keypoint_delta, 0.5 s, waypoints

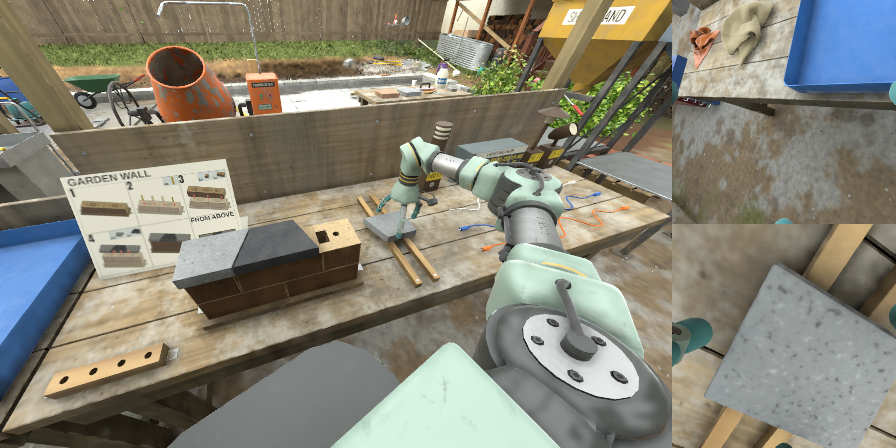R 222 508 604, 0 100 0, -95 0 -32, 134, tips 0 -60 147, 71 41 147, -72 41 147. L -668 205 -102, -76 57 31, 54 29 79, 142, tips 0 82 146, 71 -41 147, -71 -41 147. Base. Head -33 41. Camera 1372, 0 66 75, 100 0 0

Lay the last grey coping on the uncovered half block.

R500524500505500500495500500t500500501i501499500m500499500 L500500500t500501500i499501500m500500500 B500501500 E500500
